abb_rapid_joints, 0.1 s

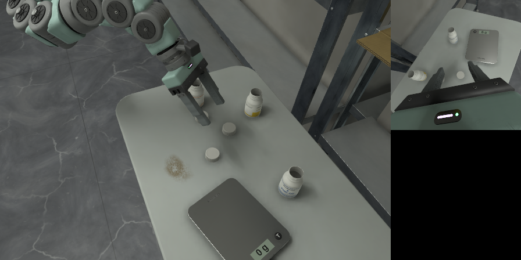R joints 36 5 29 30 -126 28 21, 548 -391 198, 52 -32 -79, -52 -85 0, 70. Torso joints 345. Base. Camera 479 -906 759, 3 63 -78, 100 -6 0
MoveAbsJ [35.7,5.0,29.0,29.8,-125.5,27.9,20.8], vmax, fine, tool0;
g_MoveTo 70.0;
Set_torso [345.0];
Set_base [0.0,0.0,0.0];

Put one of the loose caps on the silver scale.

MoveAbsJ [36.1,5.2,28.9,29.9,-125.4,28.1,20.9], vmax, fine, tool0;
Set_torso [322.7];
Set_base [-0.1,0.0,0.0];
